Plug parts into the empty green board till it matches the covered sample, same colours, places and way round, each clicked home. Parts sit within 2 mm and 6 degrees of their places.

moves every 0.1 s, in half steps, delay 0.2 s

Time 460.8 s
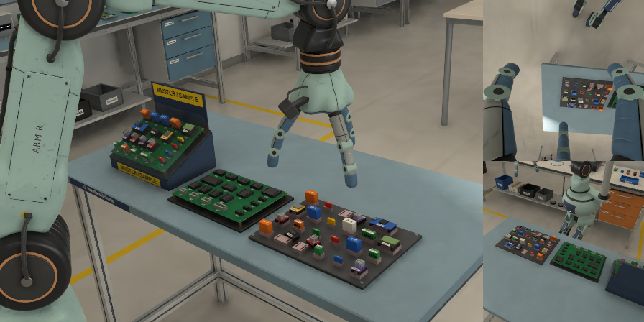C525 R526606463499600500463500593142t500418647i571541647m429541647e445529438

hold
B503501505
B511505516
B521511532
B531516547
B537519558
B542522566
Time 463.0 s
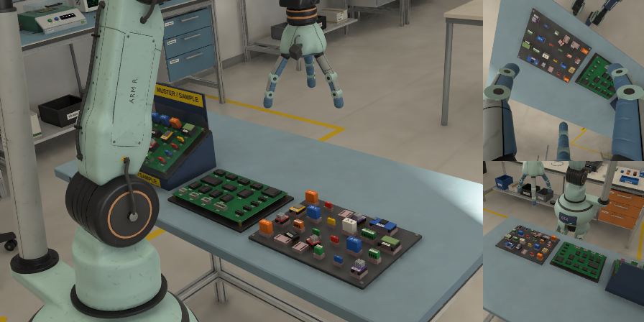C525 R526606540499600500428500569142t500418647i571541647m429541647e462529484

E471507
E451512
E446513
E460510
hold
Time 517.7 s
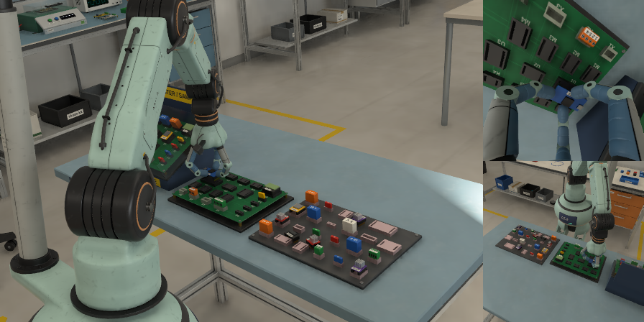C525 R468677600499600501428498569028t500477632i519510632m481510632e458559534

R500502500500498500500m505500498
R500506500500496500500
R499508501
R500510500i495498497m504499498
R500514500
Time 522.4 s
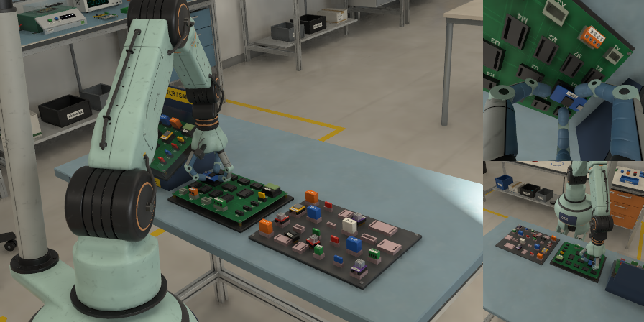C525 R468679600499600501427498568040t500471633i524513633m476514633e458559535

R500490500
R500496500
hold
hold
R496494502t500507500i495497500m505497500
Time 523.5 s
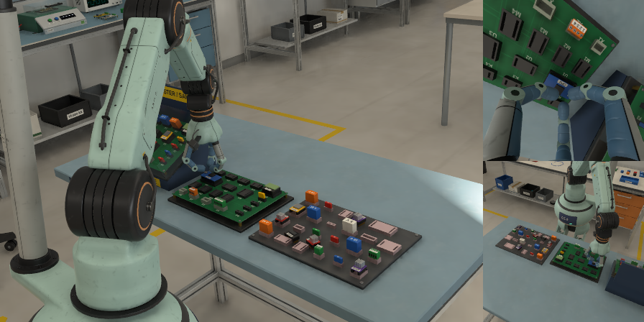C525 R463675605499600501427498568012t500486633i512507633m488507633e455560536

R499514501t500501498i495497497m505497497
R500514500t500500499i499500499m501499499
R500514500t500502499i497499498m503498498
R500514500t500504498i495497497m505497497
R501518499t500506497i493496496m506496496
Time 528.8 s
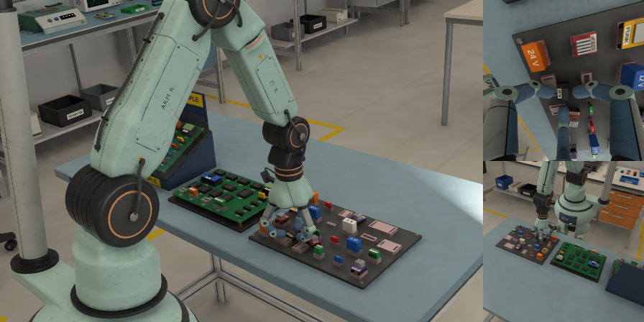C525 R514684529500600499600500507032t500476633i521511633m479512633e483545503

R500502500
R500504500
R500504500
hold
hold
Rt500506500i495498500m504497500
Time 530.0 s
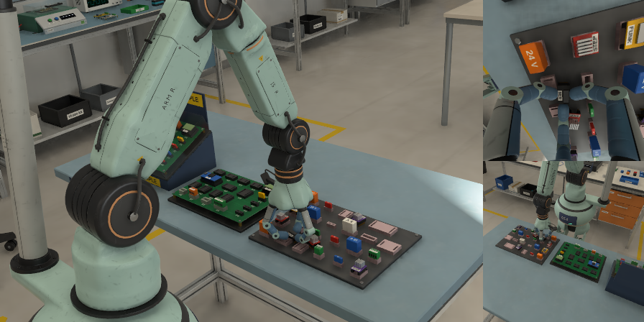C525 R514684529500600499600500507020t500482633i515509633m485509633e483545503

Rt500504496i493496494m506496495
R500500500t500506496i491495494m508495495
R500492500t500504498i496497497m504498498
R499484501t500501500i499498500m501500500
R492468512
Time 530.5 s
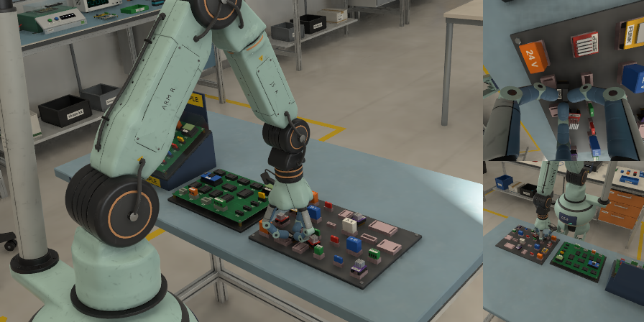C525 R514684529500600499600500507014t500483631i512508631m487507631e483545503

R484456526500498500500
R469458551500494500500
R456466577500492500500i500498499
R445482594501490501500i500497499m500499499
R437492606501490501500
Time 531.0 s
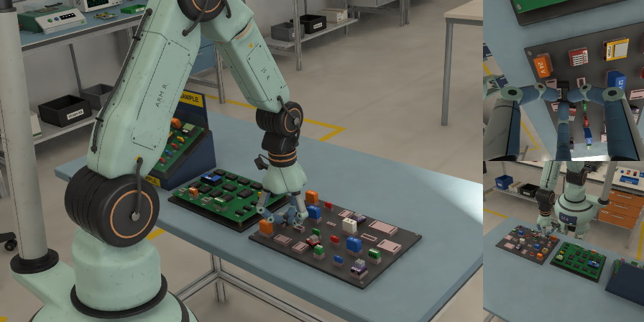C525 R510675537500600499600500510014t500483631i512508631m487507631e475540503

R433498610501490501500
R436500610501488501500
R436500610501488501500m500499500
R435502608501488501500
R441508598503490503500
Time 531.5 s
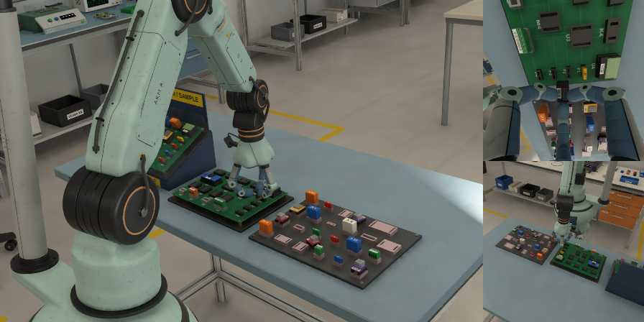C525 R493673566500600499598500520015t500483631i513507631m488507631e468546516

R451516582503492503500
R465518558501494501500
R479518538
R491510516503498500500t500502499
hold
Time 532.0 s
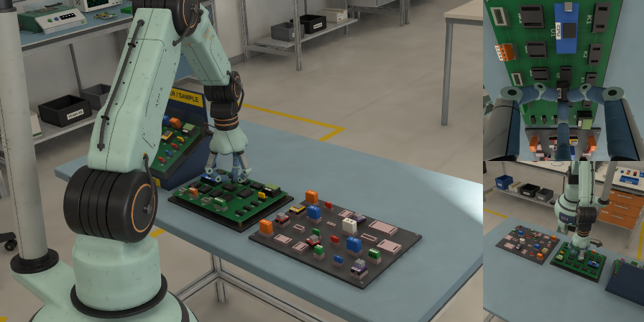C525 R480676588499600499596501528015t500483631i513507631m487507631e463554528

hold
hold
Rm499499499
hold
hold
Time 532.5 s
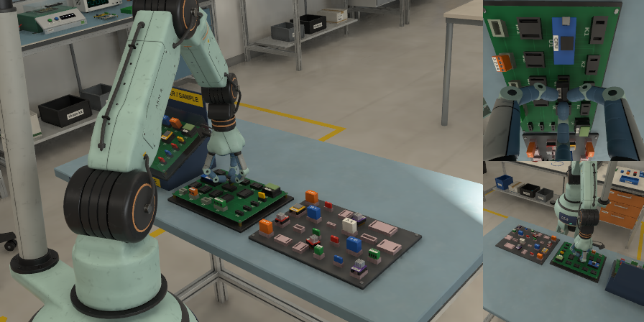C525 R479677589499600501596500528015t500483631i513507631m487507631e463554528

R501504501499502501500m502500499
R504508501499506501500i499497499
R504510501i500497499
R501510501
R500512500
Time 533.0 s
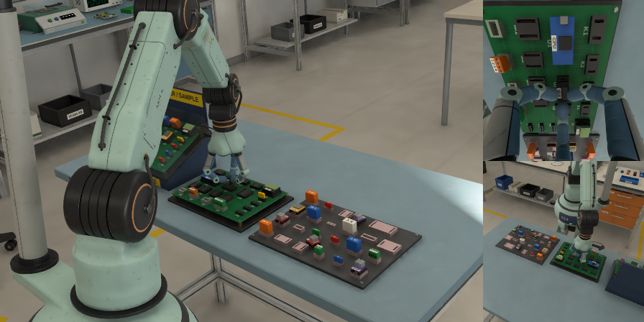C525 R480678589499600500597501526015t500483631i513507631m487507630e464555529

R499518501m501499499
R500526500t500501500i499498500
R500532500i500499502m501499499
R502526504t500503499i501500503
R503516506i497499499m502500500
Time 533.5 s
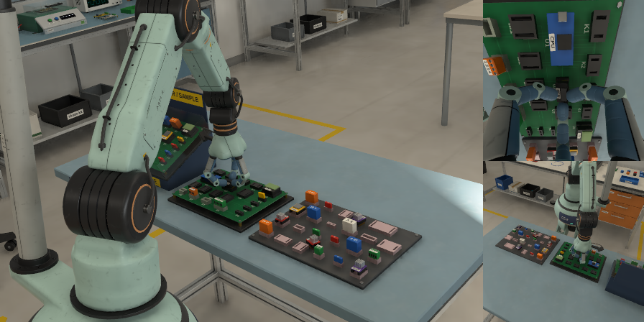C525 R480681589499600500597501526016t500482630i514506630m487506630e464557530

R506502505500500500500
R506490505
R503490503
Rt500503499m503498499
R499498499t500503500i497499499m503498499
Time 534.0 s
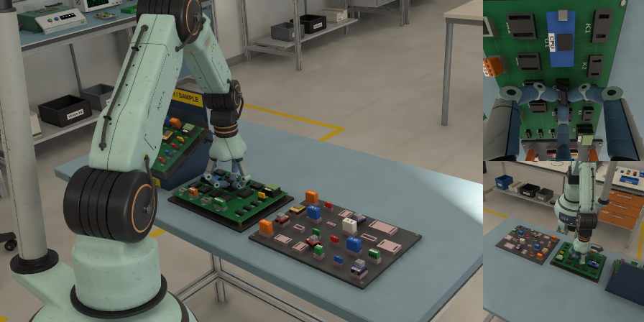C525 R480680590498600500597502526013t500483631i512506630m487507630e464556530

hold
Rt500502500i497499499m502499499
R500498500t500502499i497499499m503499499
R500496500t500503499i496498498m504498498
Ri495498498m505497498
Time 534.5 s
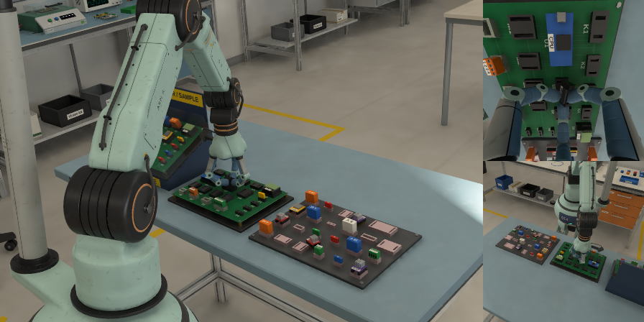C525 R480680589498600500597501526008t500487631i509505630m490506630e464556530

Rt500503499i496498498m505498497
Rt500504498i495497497m507497496
hold
Rt500504498i494497497
hold
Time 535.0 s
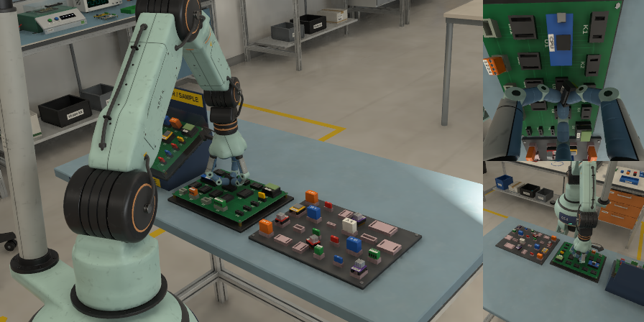C525 R480680589498600500597501526005t500488631i508504630m490505630e464556529

Rm508496495
R500498500t500505498
Rt500505497i493496496
R500498500i493496495m509496494
R500496500
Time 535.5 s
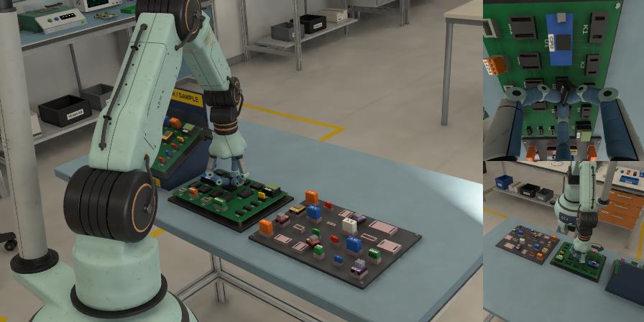C525 R480679589498600500597501526005t500488631i508504630m490505631e464556529

Rm509496493
Ri492496495
Rt500505496i492496494
hold
Rm510495492
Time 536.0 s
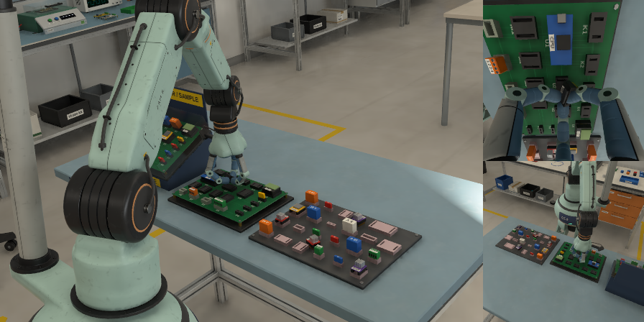C525 R480679589498600500597501526005t500488631i508504630m490505631e464555529

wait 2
R499492499
R500484500
R509478503500492500500
R519478504500482500500
R536486509500466500500
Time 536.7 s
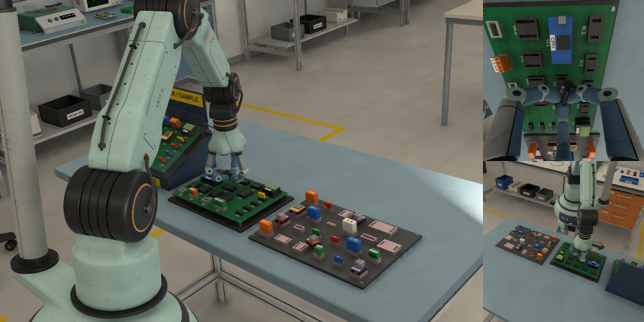C525 R480676590499600500596501528005t500488631i508504630m490505631e464554528

R553494514501448499500
R570500516503434497500
R578500518503426497500
R583502520501420496500
R581506518503420494500
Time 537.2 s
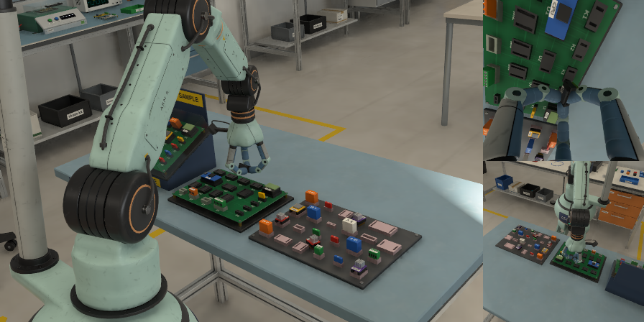C525 R496674593499600501570500572005t500488631i508504630m490505631e471558529

R581518518503420494500
R581530521503422494500
R573542519501430496500
R560548515501440496500
R540538510503458497500
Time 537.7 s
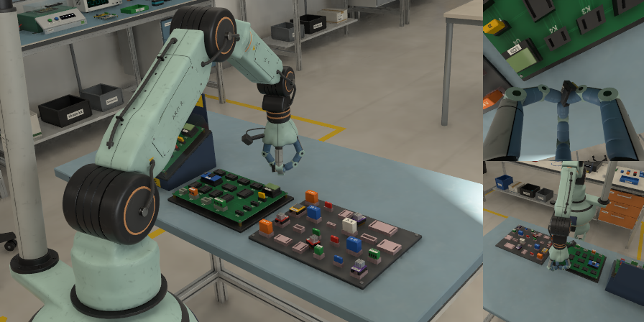C525 R518680598500600503505497600005t500488631i508504630m490505631e481570533

R526524505503474497500
R511510502
hold
hold
hold
